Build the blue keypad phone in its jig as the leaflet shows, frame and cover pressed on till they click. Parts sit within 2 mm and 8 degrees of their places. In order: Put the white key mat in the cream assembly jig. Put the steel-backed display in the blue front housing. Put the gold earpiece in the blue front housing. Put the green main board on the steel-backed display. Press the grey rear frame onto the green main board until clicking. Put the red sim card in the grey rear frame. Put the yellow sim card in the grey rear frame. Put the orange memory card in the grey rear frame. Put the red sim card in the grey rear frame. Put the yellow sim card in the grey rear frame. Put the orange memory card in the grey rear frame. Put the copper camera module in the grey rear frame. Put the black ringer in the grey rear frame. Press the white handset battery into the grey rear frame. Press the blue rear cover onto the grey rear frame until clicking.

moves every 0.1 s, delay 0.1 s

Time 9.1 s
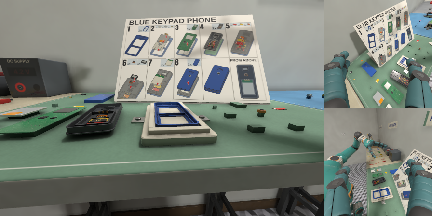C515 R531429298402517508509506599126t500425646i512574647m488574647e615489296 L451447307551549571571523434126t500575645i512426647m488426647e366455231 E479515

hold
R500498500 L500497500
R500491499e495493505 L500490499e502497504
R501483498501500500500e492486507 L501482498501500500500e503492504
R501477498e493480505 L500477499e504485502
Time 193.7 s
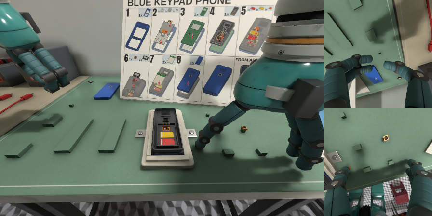C534 R543542282507600498597493477126t500424645i512574647m488574646e609473258 L441527314499598520409491541021t500520629i512482631m488482630e377449271 E517534

R502499500
R500493500
R500486501
R500483501
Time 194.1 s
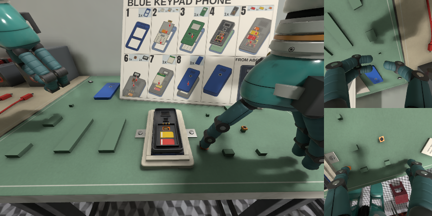C534 R544540282507600498597493477126t500425646i512574647m488574646e610472257 L441527314499598520409491541021t500520629i512482631m488482630e377449272 E517534

R500484500
R499491500
R500497500
hold
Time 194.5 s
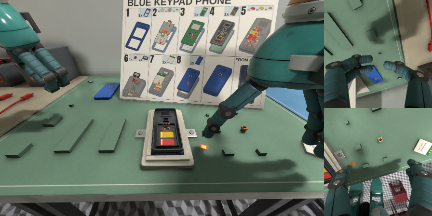C534 R544534282507600498597493477126t500425646i512574647m488574646e610469258 L440527314499598520409491541021t500520629i512482631m488482630e377449271 E517534

R500500500
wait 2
R500500500500499500500t500504500i500496500m500495501
R499500500500498500500t500512500i500488500m500487501
R498500500500496501500
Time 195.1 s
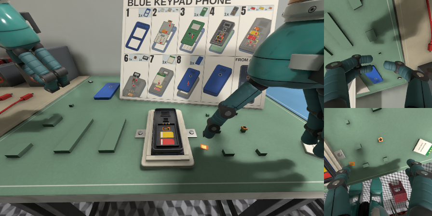C534 R544534282507600498597493478126t500428646i512571647m488571647e610469258 L441527314499598520409491541021t500520629i512482631m488482630e377449271 E517534

R497500500500494501500t500509499i500490499m500489499
R497500501500493500500t500507499i500489499m500490499
R496500501500491500500t500506500i500489500m500490500
R496500501499490501500t500506500i500488500m500488500
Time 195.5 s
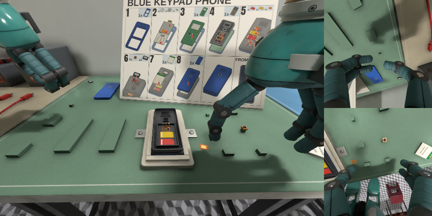C534 R543534282506600499599494485101t500439646i512558647m488557647e610469258 L441527314499598520409491541021t500520629i512482631m488482630e377449271 E517534

R495500501499489501500t500507500i500487497m500488497
R495500501500487501500t500508499i500488493m500488493
R494500501500486501500t500508500i500487487m500487486
R493500502499486501500t500508498i500488487m500488487
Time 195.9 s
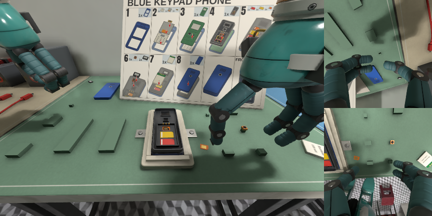C534 R541534283505600499600495506074t500449645i512540642m488540642e608469259 L441527314499598520409491541021t500520629i512482631m488482630e377449271 E517534

R493500502499485501500t500509495i500489491m500489491
R493500501500484501500t500510491i500490496m500490496
R494500501500484501500t500511488i500490499m500490499e496496503
R493500501500484501500t500511489i500488500m500488500
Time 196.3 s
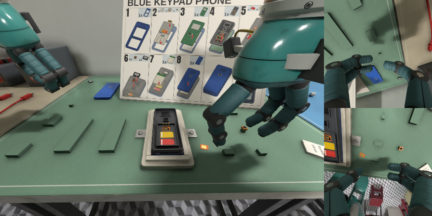C534 R538534283504600499597496526051t500459641i512528631m488527631e606469261 L441527314499598520409491541021t500520629i512482631m488482630e377449271 E517534

R493500502499484501500t500509493i500493500m500495500
R493500502499484501500t500507497i500495500m500495500
R493500502500484501500t500506499i500496500m500496500
R493500501500484501500t500505500
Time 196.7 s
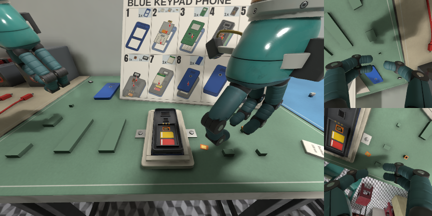C534 R535534284503600499587498549029t500471630i512518631m488518631e604468262 L441527314499598520409491541021t500520629i512482631m488482630e377450271 E517534

R493500501500484501500t500507500
R493500501500485501500t500506500
R494500501500486501500t500506500
R495501501500487501500t500505500
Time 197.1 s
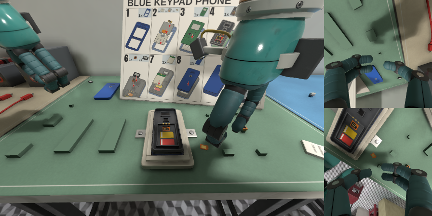C534 R532534285502600500571499570018t500480630i512514631m488514631e602468264 L441527314499598520409491541021t500520629i512482631m488482630e377449272 E517534

R495502501500488501500t500502499i500498499m500498499
R495503501500489501500t500504497i500496498m500496498
R495504501500490501500t500502500i500501500m500501500
R496505501500491501500i500502501m500502501
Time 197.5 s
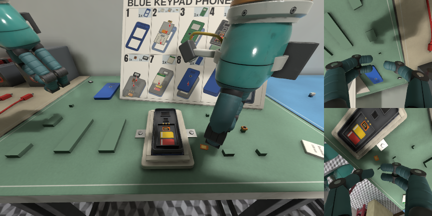C534 R529535285500600500557500582011t500484628i512512630m488512630e601469264 L441527314499598520409491541021t500520629i512482631m488482630e377449272 E517534

R497505501500493500500i500502501m500502501
R498505501500495500500
R499505500500497500500
R500505500
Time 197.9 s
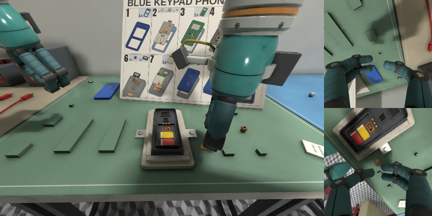C534 R528537285500600500549500587013t500485630i512514631m488514631e599470265 L441527314499598520409491541021t500520629i512482631m488482630e377449271 E517534

R500505500
R500505500
R500505500
R500504500
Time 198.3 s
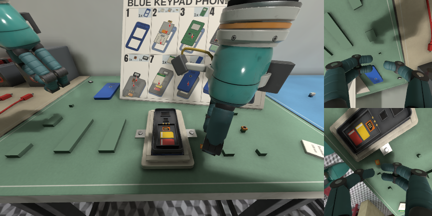C534 R528540285500600499548500588013t500485630i512514631m488514631e599472265 L440527314499598520409491541021t500520629i512482631m488482630e377449271 E517534

R500503500
R500502500
R500502500
hold
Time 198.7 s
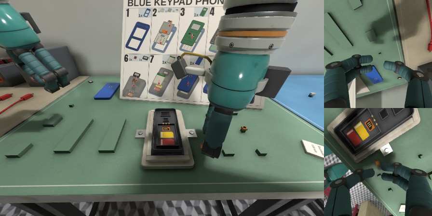C534 R528541285500600500548500588013t500485630i512514631m488514631e599472265 L441527314499598520409491541021t500520629i512482631m488482630e377449271 E517534

hold
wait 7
R499506500500499500500
R499513500
R500515500
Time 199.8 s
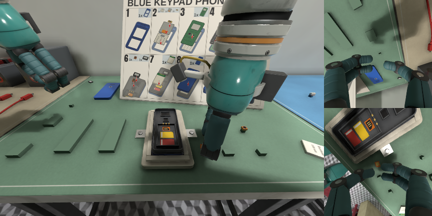C534 R528543285500600499548500588013t500485630i512514631m488514631e599473265 L440527314499598520409491541021t500520629i512482631m488482630e377449271 E517534

R500512500
R500507500
hold
hold
hold
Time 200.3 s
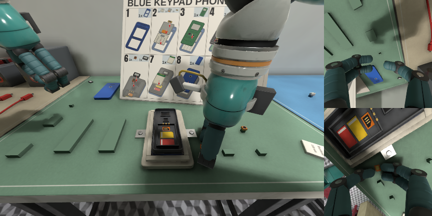C534 R528547285500600500548500588012t500485629i512514630m488514630e598476265 L440527314499598520409491541021t500520629i512482631m488482630e377450272 E517534

Rt500499500
hold
Ri500501501m500501501
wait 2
Rt500505501i500496501m500496501
hold
Rt500505500i500495500m500495500
Rt500504500i500495500m500495500
Rt500499500i500499500m500495500
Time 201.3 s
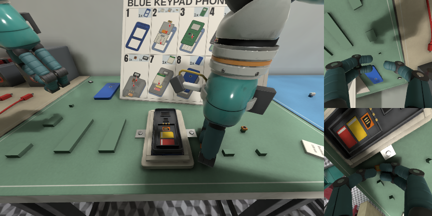C534 R528547286500600500548500588005t500488630i512511631m488510631e598476265 L441527314499598520409491541021t500520629i512482631m488482630e377450272 E517534

Rm500495500
Rt500501498i500498498m500500499
Rt500503498i500497499m500501499
hold
